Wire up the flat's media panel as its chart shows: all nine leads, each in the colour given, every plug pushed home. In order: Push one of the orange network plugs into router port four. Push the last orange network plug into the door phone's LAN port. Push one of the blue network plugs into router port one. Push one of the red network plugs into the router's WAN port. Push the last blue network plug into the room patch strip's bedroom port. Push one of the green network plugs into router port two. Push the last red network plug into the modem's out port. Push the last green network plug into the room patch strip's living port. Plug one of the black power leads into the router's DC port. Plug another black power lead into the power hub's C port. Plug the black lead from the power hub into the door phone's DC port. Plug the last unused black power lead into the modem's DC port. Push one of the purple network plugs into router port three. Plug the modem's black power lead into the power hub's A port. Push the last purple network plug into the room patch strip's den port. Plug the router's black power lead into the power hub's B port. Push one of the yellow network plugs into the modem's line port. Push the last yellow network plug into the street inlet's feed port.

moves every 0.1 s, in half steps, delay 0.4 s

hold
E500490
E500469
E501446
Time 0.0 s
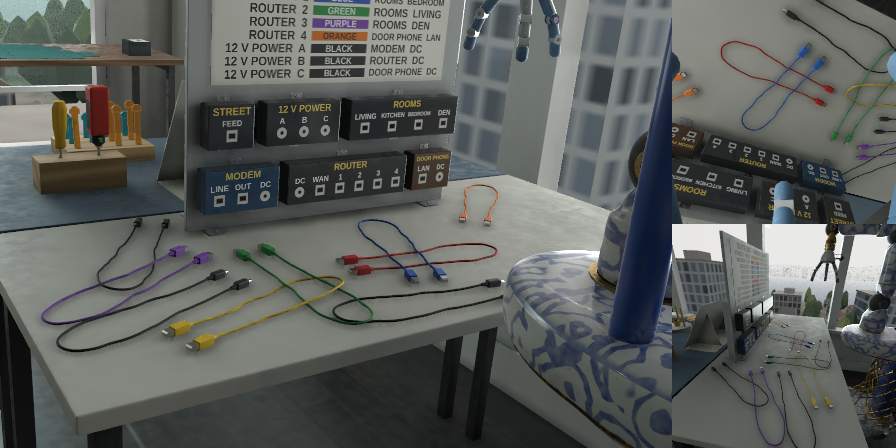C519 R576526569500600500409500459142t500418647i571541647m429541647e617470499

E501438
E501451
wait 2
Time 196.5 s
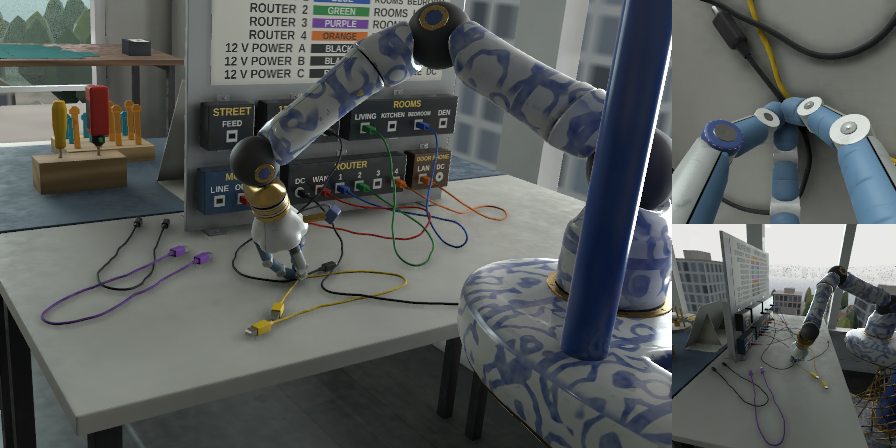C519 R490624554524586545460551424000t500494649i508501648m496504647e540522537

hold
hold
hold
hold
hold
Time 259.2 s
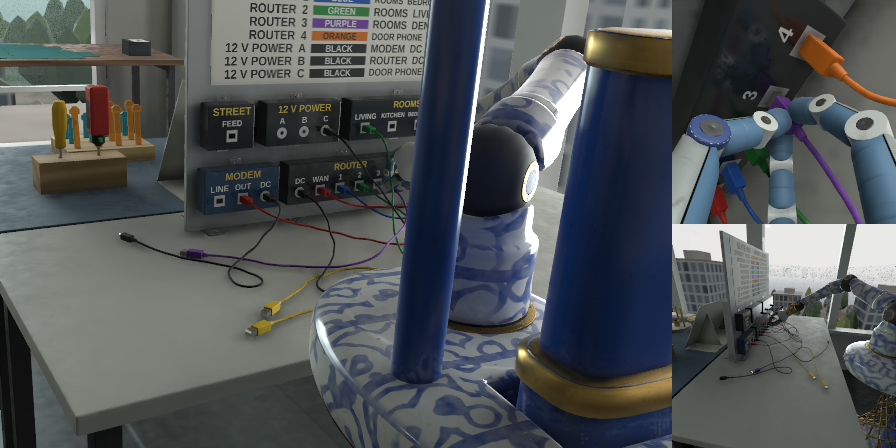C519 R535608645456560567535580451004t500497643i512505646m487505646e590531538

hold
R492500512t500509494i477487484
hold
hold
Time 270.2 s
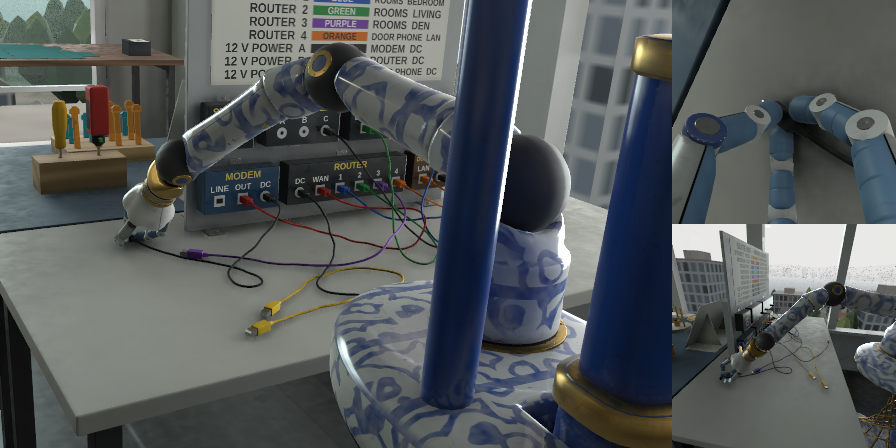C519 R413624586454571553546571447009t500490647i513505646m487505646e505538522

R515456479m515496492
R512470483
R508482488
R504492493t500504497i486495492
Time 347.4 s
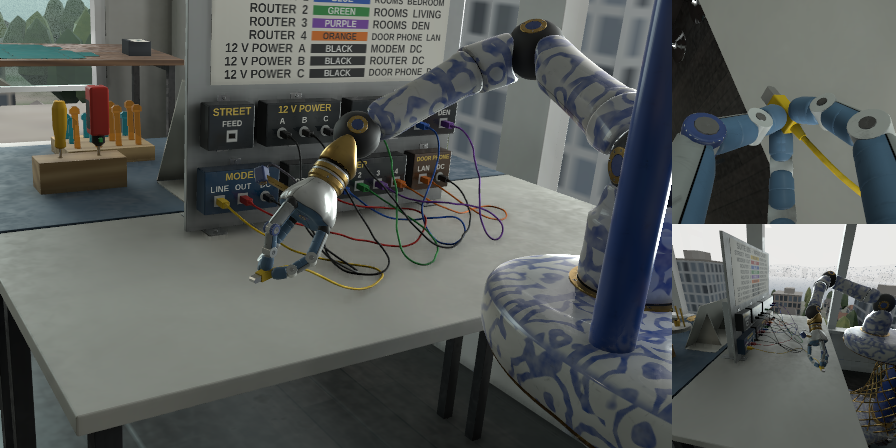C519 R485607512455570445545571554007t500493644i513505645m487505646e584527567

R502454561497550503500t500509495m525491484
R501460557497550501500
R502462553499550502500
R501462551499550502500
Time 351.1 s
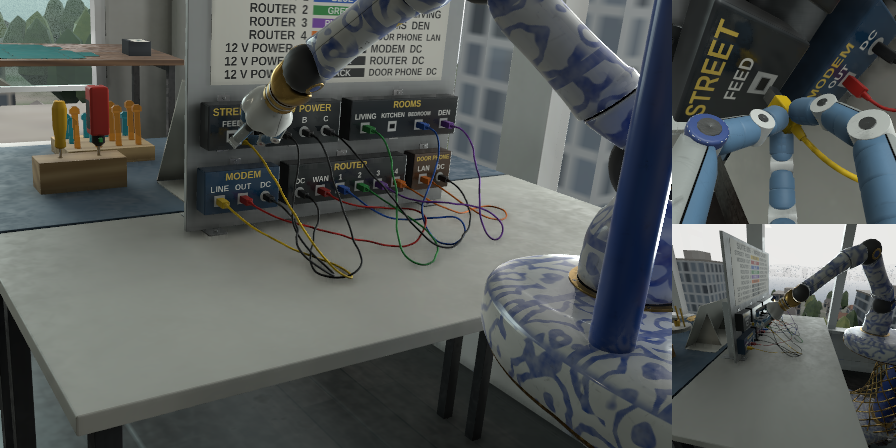C519 R464575593455559566534580451005t500495644i512505645m488505645e549497511

hold
Rm528494482
R499498502501502503500
R499498504503502503500
R497500503503500503500
R496500507
R495500509t500503498
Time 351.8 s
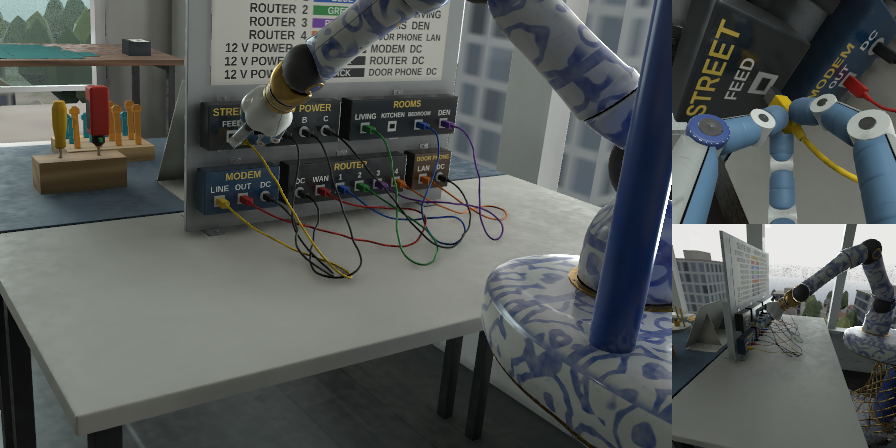C519 R464575593455559566534581451005t500495644i512506645m488505645e549497511

R494498511
R494498511
R494500511i473494482
R497500510m528494481
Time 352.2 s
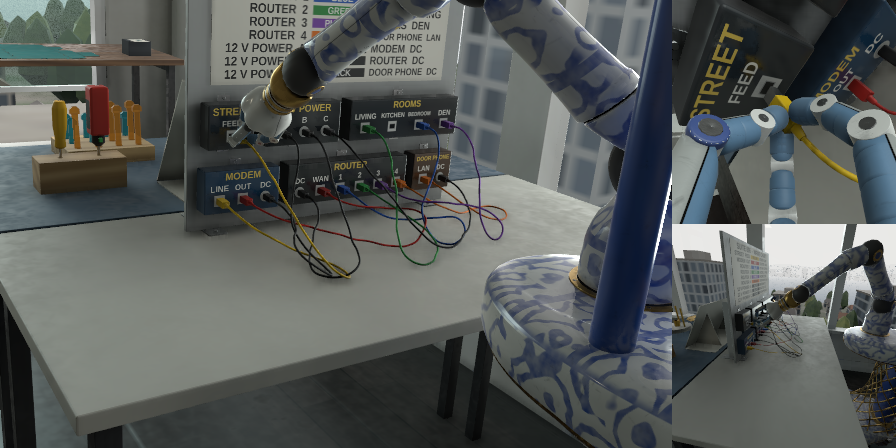C519 R463575594454557568532582452005t500495644i512505645m488505645e547498509

Rt500503499
hold
hold
R498500506t500505497i467489475m533489475
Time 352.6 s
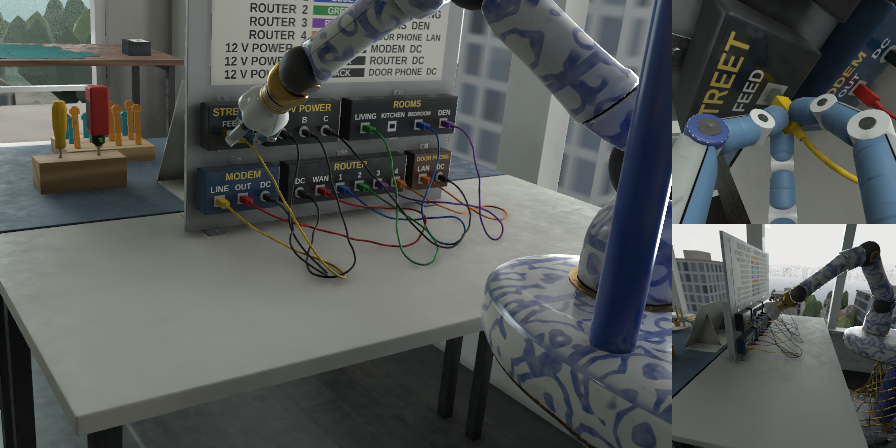C519 R461575596454557568532582452005t500495644i512506645m488505645e547499512

R497502510t500506497i466489474m534489474
R496502513i467490475m533490476
R495502515i467491476
R495502517
R492502518
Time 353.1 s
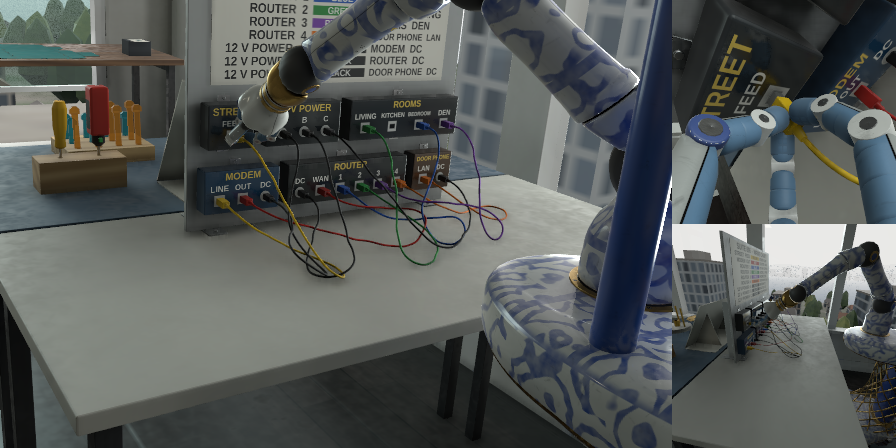C519 R461575596454557568532582452005t500495644i512506645m488506645e547499512

R491504520t500504498
hold
Rt500515489i473485480m527485480
hold
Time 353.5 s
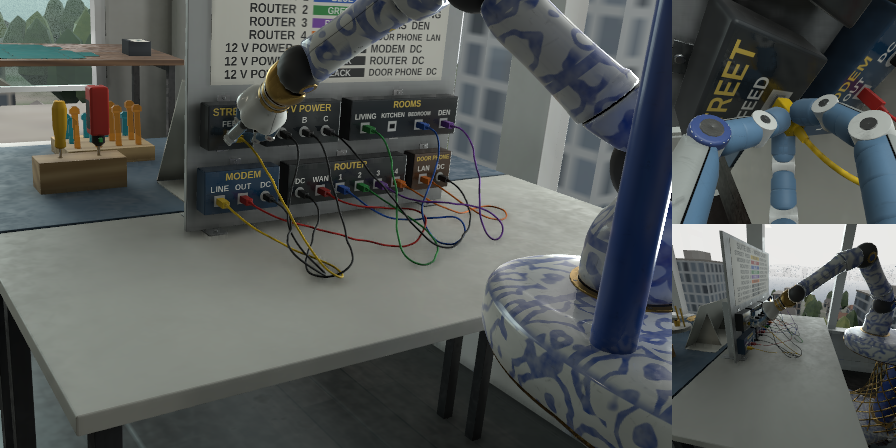C519 R460575597454557568532582452005t500496643i512506645m488506645e547500514

hold
R498502514t500513491
R500502508t500507496i485492492m515492492
R504502501t500500501i499500500m501500500
R507500498t500499500i500501500m500501500
R507500498t500499499i501501500m500501500
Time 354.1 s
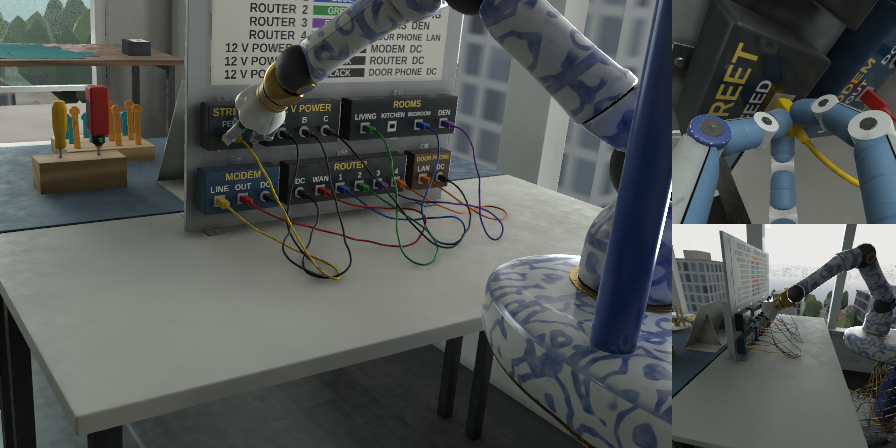C519 R460575598454557567532582452004t500498642i512506645m488506645e547501515

R505502497t500499499i501501499m500501499
R506500495t500498500i502501500m500501499
R511496485t500485502i508505501m494506500
R520488471t500476503i513507502m488510500
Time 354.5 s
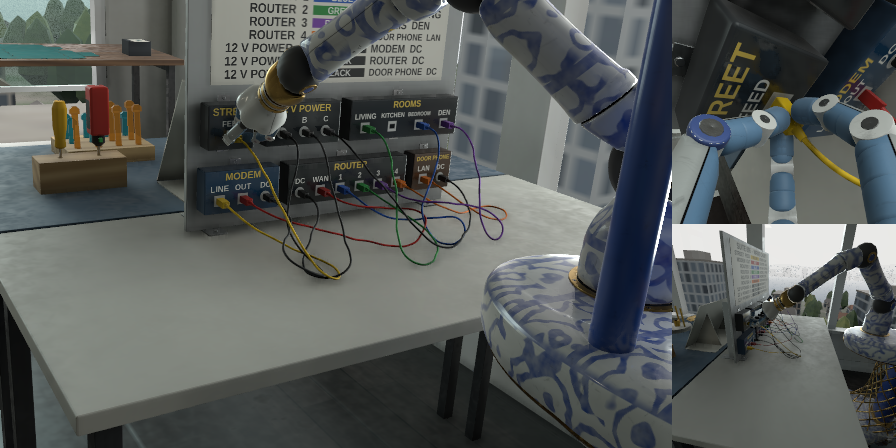C519 R461575598454557568532582452008t500496643i513507645m484507646e547500514

R530482451t500481502i510506501m489508500e514468448
R542480432t500490501i505503500m495504500e522460429
R552482420i501501500m501500501e532456426
R559492420t500499501e540458439
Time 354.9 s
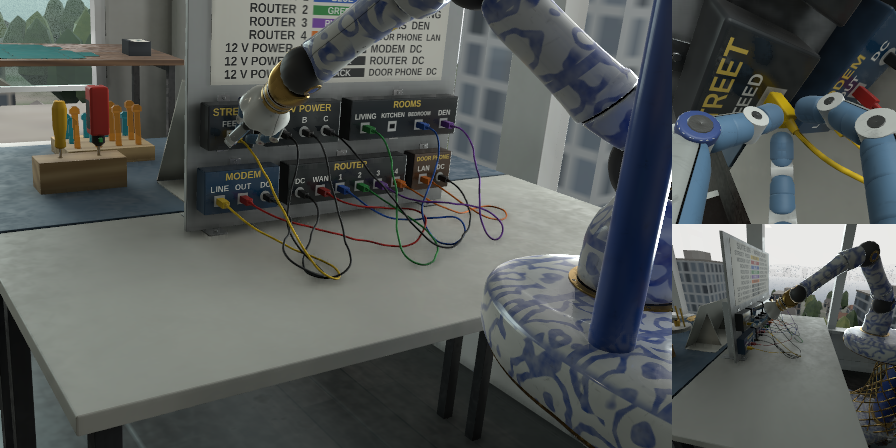C519 R463575595454557568532582452021t500486644i517510646m481510646e547499512

R568504437e549460465
R584512466501502498500e556460497
R594516494e553464517
R596516515498506499500
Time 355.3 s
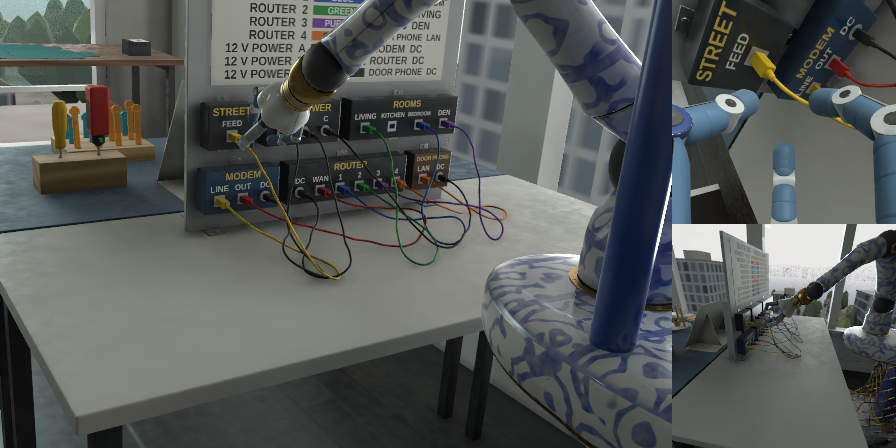C519 R473571580453557567531582452042t500472646i525514646m474515646e552491497

R594518527496510499500
R594518536497512497500
R592516540497512497500
R590516539495514496500
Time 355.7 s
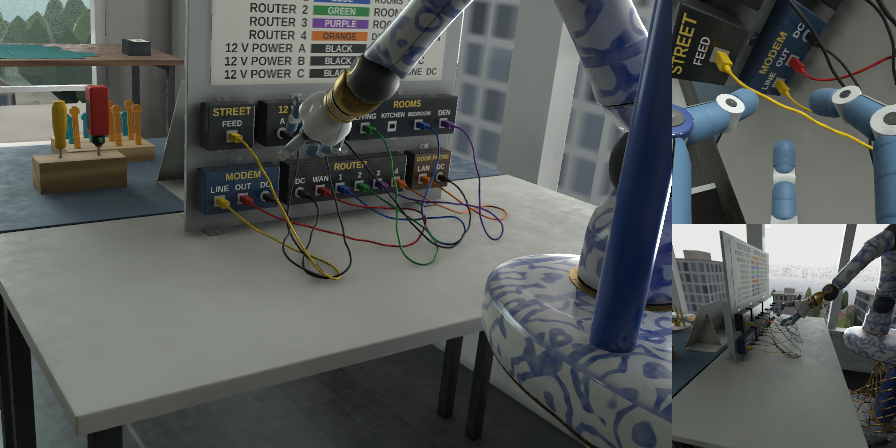C519 R492574574455557568531582452041t500471647i525514646m475515647e564482495

R590516539495516496500
R590516539495516496500
R590516539495516496500
R590516539494516498500e530496530
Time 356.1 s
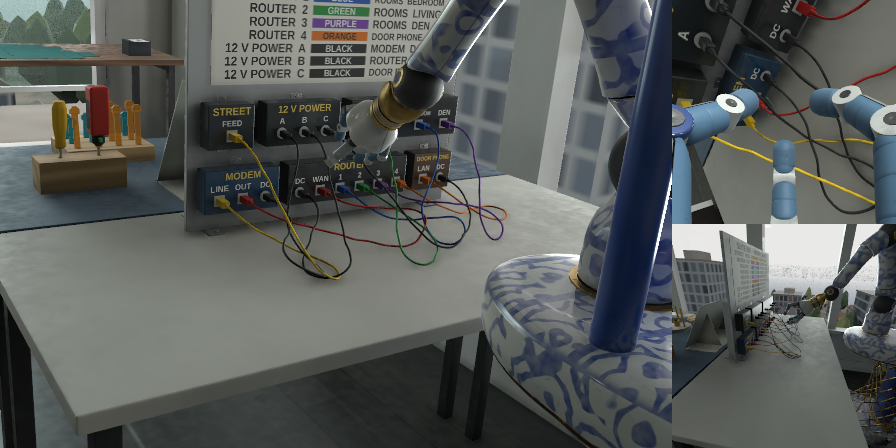C519 R512577582462560571528580447041t500471647i525514646m475515647e572478501

R590516539494516498500e535496536
R590516539494516498500e532498533
R589514538494516498500e532500533
R591514537494516498500e535500534
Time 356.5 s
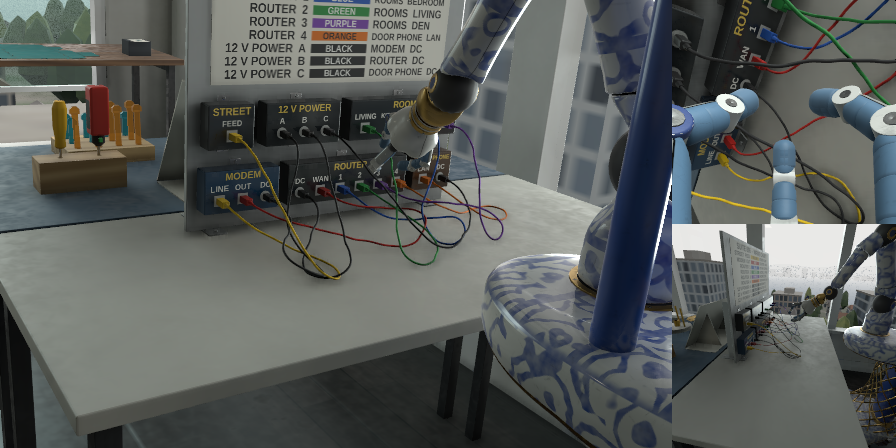C519 R533581591472563572523577441041t500471647i525514646m475515647e578476506

R591516537494516498500e539502537
R590516539496516499500e542504538
R590516539496514499500e545506537
R590516539496512499500e549508536
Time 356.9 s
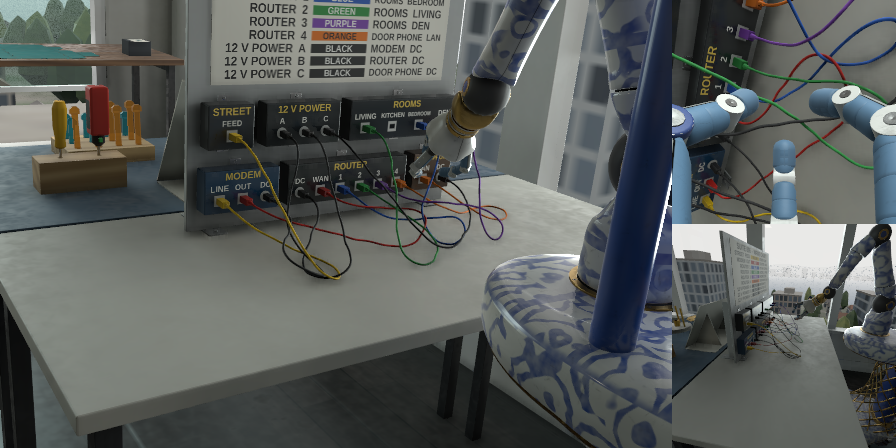C519 R553585599481567572516575435041t500471647i525514646m475515647e586476514

R585514535496510499500e552508533
R574512532498508499500e550508528
R557510524497506501500e543508522
R541506517497504501500e533506515
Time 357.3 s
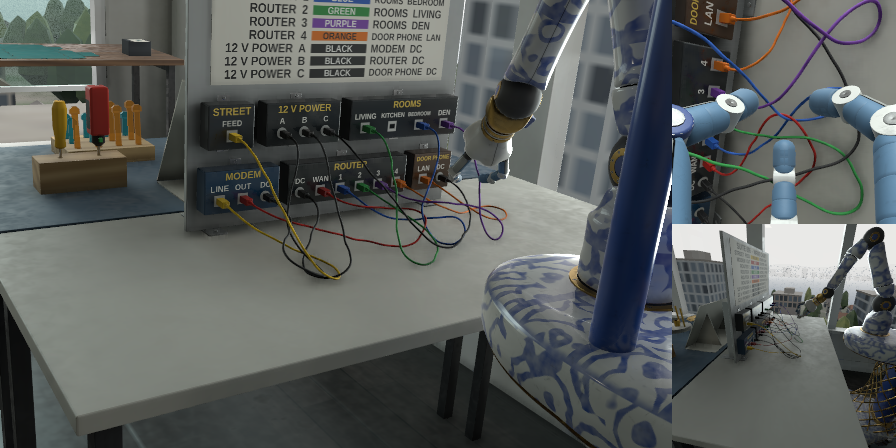C519 R574589608490569572509572432041t500471647i525514646m475515647e595477522

R524502510500502500500e522504509
Re509502505
R502500501
hold
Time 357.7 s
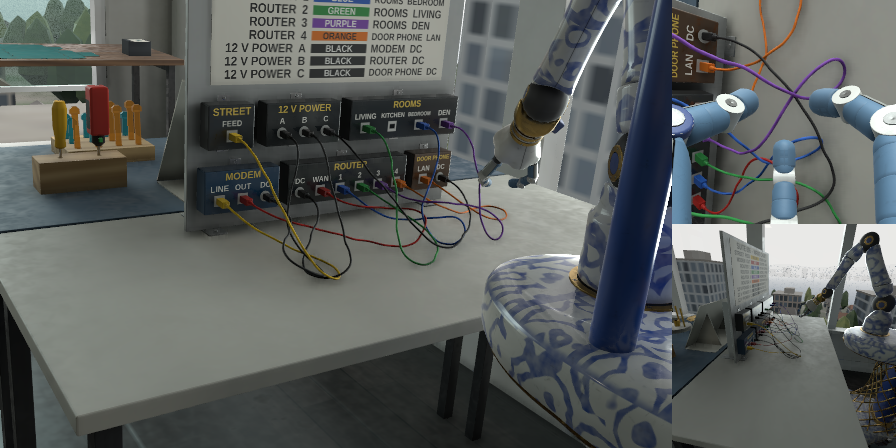C519 R589591614494571570505571429041t500471647i525514646m475515647e606478528

hold
hold
hold
hold
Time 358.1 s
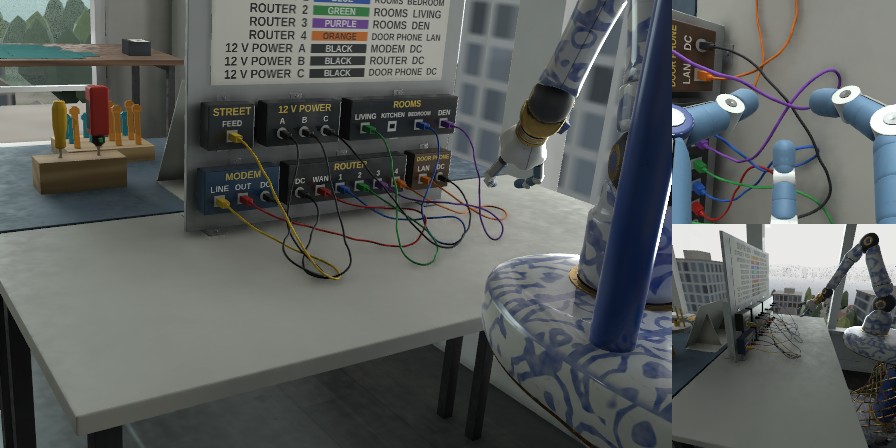C519 R591592615494571570505571429041t500471647i525514646m475515647e609479530

hold
hold
hold
hold
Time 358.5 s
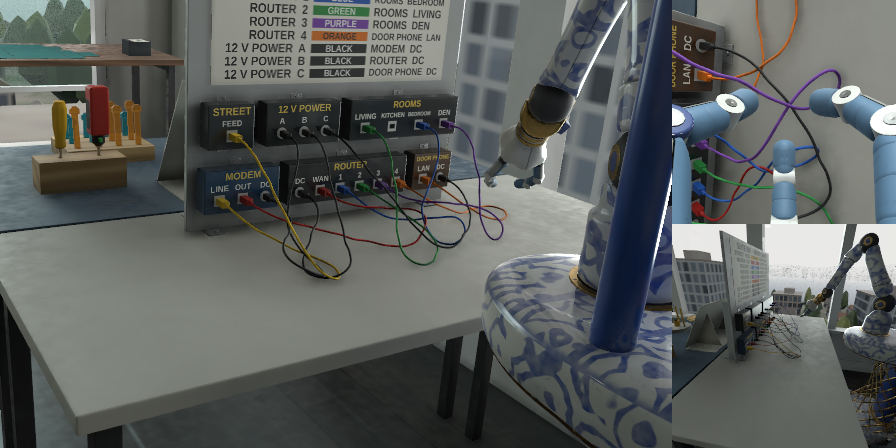C519 R591591615494571570505571430041t500471647i525514646m475515647e609479530

hold
hold
hold
hold
